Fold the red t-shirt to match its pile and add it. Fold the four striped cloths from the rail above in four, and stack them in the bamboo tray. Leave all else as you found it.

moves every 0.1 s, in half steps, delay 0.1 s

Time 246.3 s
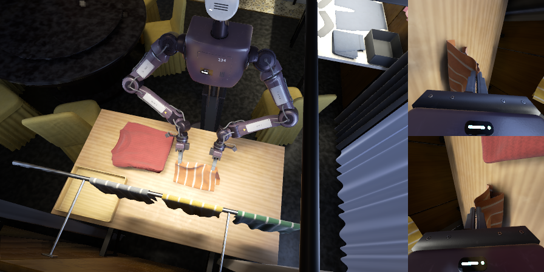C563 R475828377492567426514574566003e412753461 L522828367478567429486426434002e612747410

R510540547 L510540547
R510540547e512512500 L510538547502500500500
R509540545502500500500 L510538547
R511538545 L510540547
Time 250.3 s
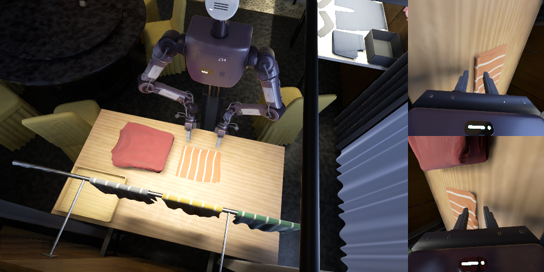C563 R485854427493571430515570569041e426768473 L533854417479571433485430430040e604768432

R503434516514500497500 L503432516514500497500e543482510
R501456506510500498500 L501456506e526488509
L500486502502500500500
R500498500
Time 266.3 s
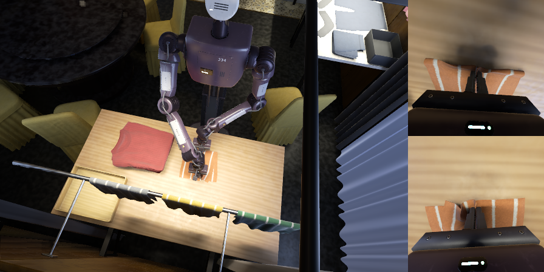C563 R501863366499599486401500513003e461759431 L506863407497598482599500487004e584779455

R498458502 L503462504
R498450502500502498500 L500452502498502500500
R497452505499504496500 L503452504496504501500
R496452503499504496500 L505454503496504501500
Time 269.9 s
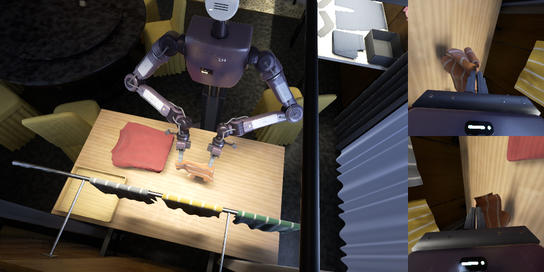C563 R476804368488569429511572568003e414757466 L516804362470569434489429431003e618749418

R496492503496506501500 L499490494
hold
R500498502
hold
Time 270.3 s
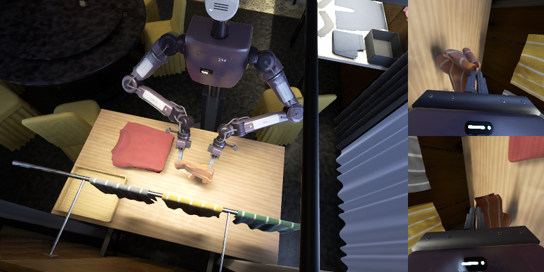C563 R475802368484567427514574565003e412753461 L515802360468566432486426435003e619746416

hold
hold
hold
hold
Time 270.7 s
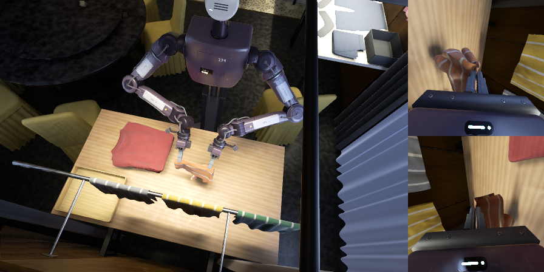C563 R475802368484567427514574565003e412754461 L515802360468566432487426435003e619746416

R501498504
hold
hold
hold
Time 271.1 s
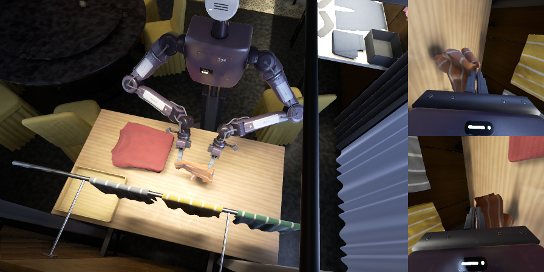C563 R475802368484567427514574565003e412754461 L515802360468566432487426435003e619746416

hold
hold
hold
hold
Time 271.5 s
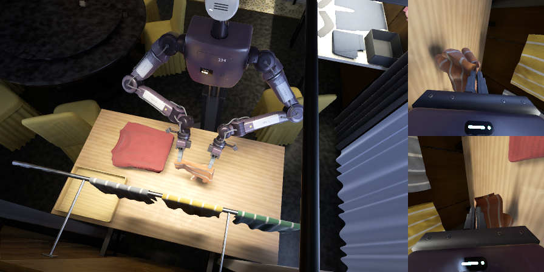C563 R475802368484567427514574565003e412754461 L515802360468566432487426435003e619746416

hold
hold
hold
hold
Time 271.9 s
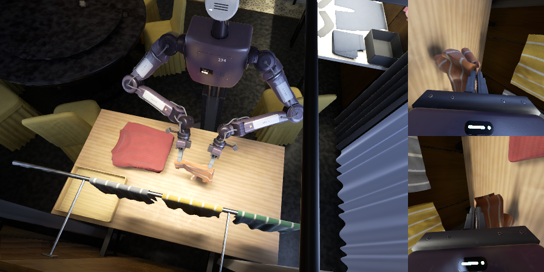C563 R475802368484567427514574565003e412754461 L515802360468566432487426435003e619746416

hold
hold
hold
hold
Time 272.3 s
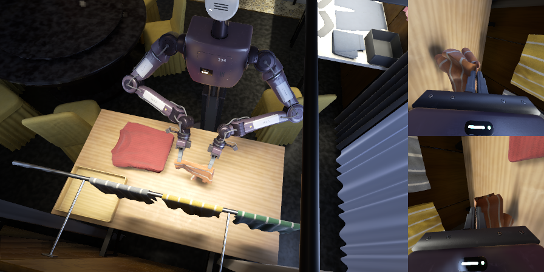C563 R475802368484567427514574565003e412754461 L515802360468566432487426435003e619746416

hold
hold
hold
hold
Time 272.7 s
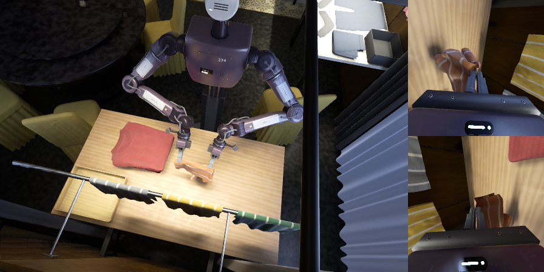C563 R475802368484567427514574565003e412754461 L515802360468566432487426435003e619746416

hold
hold
R505508497506488501500 L505510515510490500500
R511518492515476501500 L510520529523480502500
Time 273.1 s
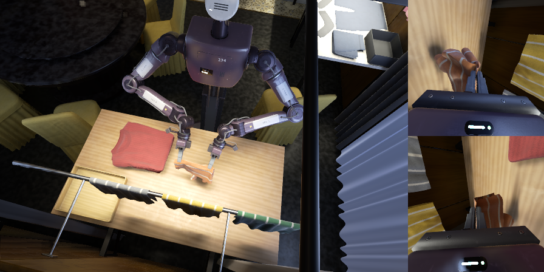C563 R475802368485567428513574566003e412754461 L516802360468567432487426434003e619746416

R509522494516474501500 L509520533525476503500
R507520494516474501500 L509520533525474503500
R509522492516474501500 L508520531525476503500e468558541
R509522492516474501500 L510522531526476505500
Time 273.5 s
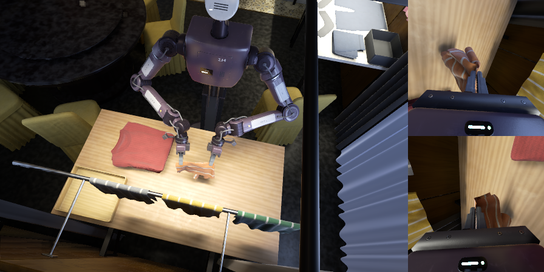C563 R477807366498576435498565576003e419763470 L518807367478578442503441419003e616755423

R509520494515476503500 L508520529522476506500
R510516498511476506500 L502518530518478509500
R508514498512478508500 L498516529516478509500
R508514498511478506500 L498516529518478509500
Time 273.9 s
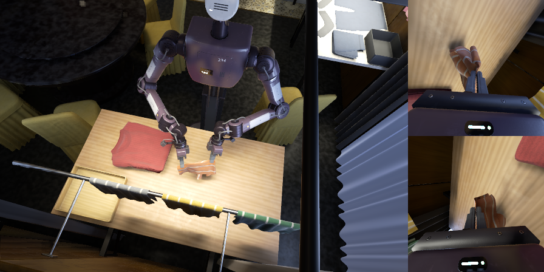C563 R479811364507583444481556580003e427768469 L519812373483586452521455413003e609766434

R509514496509478506500 L496516529518478509500
R507516496509478506500e525504471 L496516529516478509500
R505514497511478506500 L498514529516480509500
R510514498512478508500 L498514529516478511500
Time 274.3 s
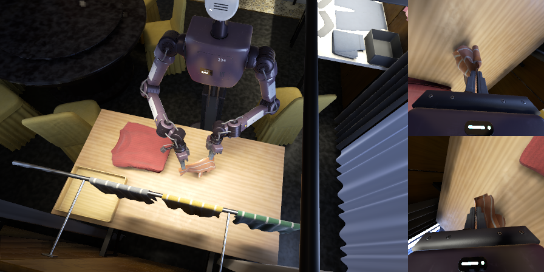C563 R480815363512587453465548580003e432769464 L518816379484591461538469413003e600774445

R514516497510476510500 L494516532512474510500
R516518499509472513500 L490518533510470510500
R518516498509468513500 L490518533510468510500
R518516498509468513500 L489518535510468510500
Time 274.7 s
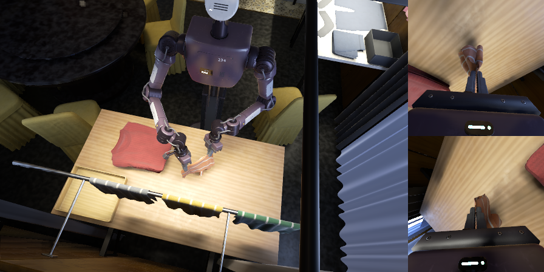C563 R483819362513592462445538574003e435768456 L516820386484593467558482421003e597776453

R518516498509470513500 L489518535510468510500
R518516498509470513500 L489516535510468510500
R519514502507472513500 L488514531508470509500
R520512506505474515500 L487514527506472507500
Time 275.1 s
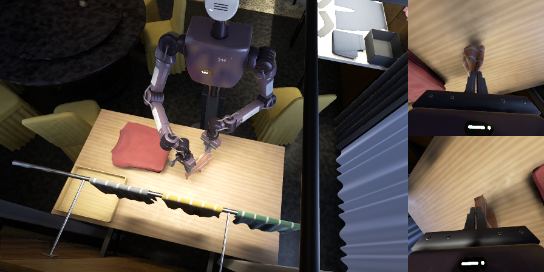C563 R487823361512595472426527561003e439765447 L514824393485594471577493437003e597776456

R520512508505474515500 L487514527505474505500
R520514506505474515500 L487514527505474503500
R520514506505474513500 L487514525505474503500
R518512507505474513500 L487514525505474503500
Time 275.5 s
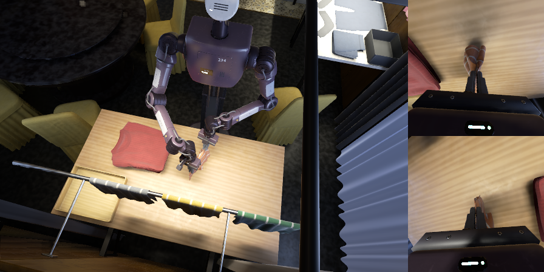C563 R492827362506597478412516545003e443763441 L511827399488595472589498454003e599776453

R518512509505476513500 L487512525506474501500
R519512513505478513500 L488512523508476500500
R519512513505478513500 L488512521510478498500
R516512511502480512500 L488514521507480496500
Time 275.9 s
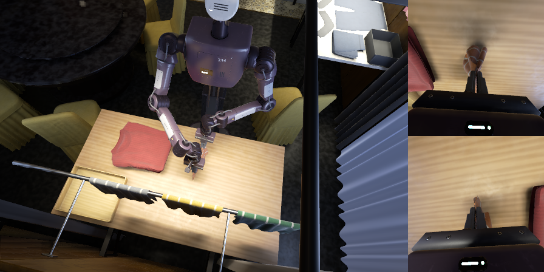C563 R496830364499598482404505528003e447761436 L508830403493597475596500472003e596776452

R510506508502488508500 L493506514504488499500
L497500505
hold
hold
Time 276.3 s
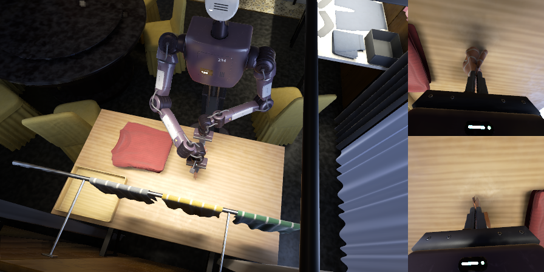C563 R498831365496598483402500521003e450760434 L506832405495597478598500480003e593777452

hold
hold
hold
R500498502 L500498500
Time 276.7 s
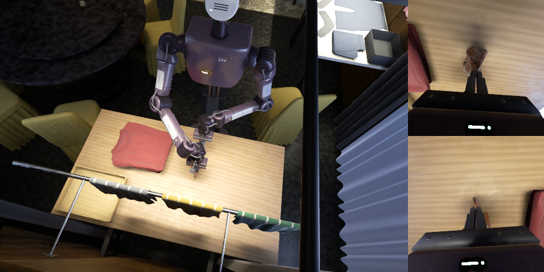C563 R498831365496598483402500521003e450760434 L506832405495597478598500479003e593777452

hold
hold
hold
R500498502500498500500
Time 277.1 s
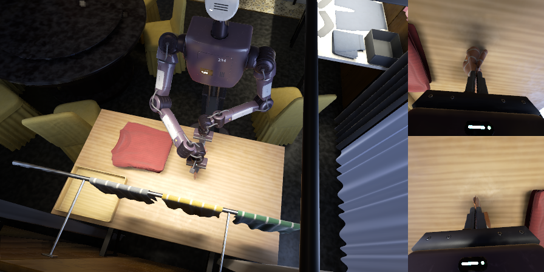C563 R498831365496598483402500521003e450760434 L506832405495597478598500479003e593777452

hold
R503508505 L505510505502500500500
R507524507 L509524506504500499500
R510530508 L510528508
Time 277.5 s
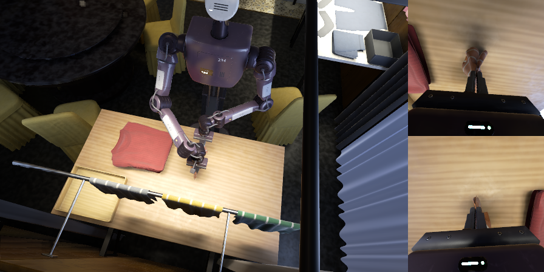C563 R498833365496599483402500520003e450760434 L507833405495598479598500479003e593777453

R512526508 L510528508
R506524507 L506524507
R500522508 L502522508
R497514507 L499514506
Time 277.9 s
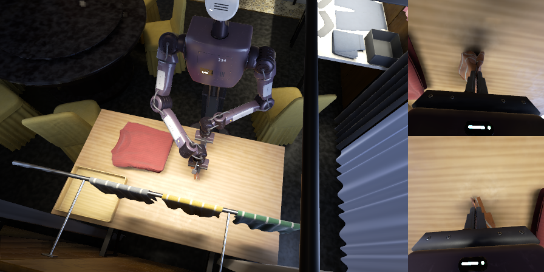C563 R500839366496599483402500520003e451761435 L509839406495598480598500479003e594777453

hold
hold
L500500502
hold
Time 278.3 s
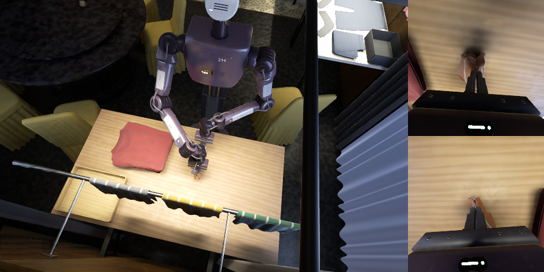C563 R500841367496599483402500520003e450761435 L508841407495598480598500479003e594777453

R495492503 L495494503
R489484504 L489486504
R485486505 L483486506
R481492506 L479492506
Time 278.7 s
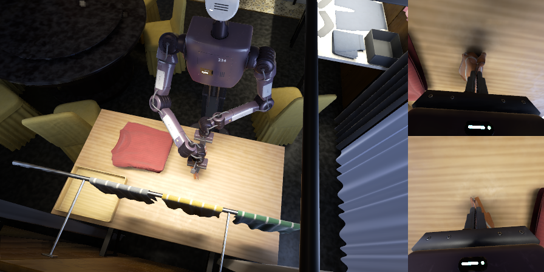C563 R499839367496598483402500520003e449761436 L507839407495598480598500479003e593777452

R479500506 L481500506
R483508506 L483508506
R489516504 L489514504
R495518505 L495518505
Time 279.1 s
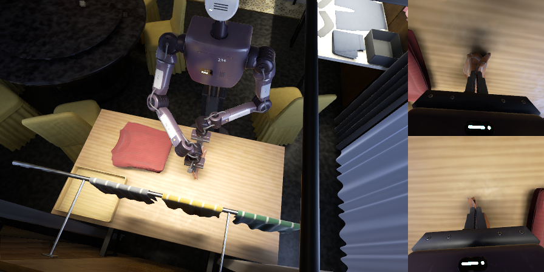C563 R494840368496598483402500520003e446761437 L503840408495598480598500479003e590777451

R499512504 L501514504
hold
hold
hold
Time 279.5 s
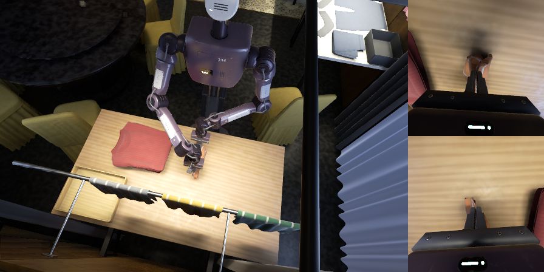C563 R494842368496599483402500520003e446761438 L503843408495598480598500479003e590777450

hold
R485502505499500494500 L483502506
R469506508498500488500e463506528 L467506509
R459512510497500484500 L459510510
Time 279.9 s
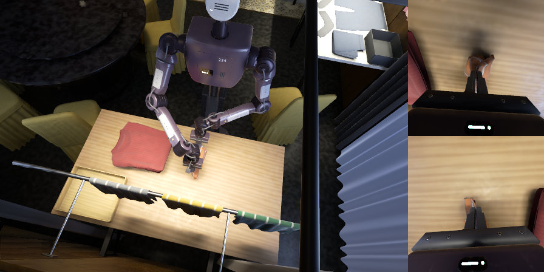C563 R492843369499598483402503520003e444761438 L500843409495598480598501479003e589778449

R459516510494500483500 L459516510
R465526509496500482500 L465526509
R473532508496500482500 L471532508
R477534507494500483500 L477534507500500500500
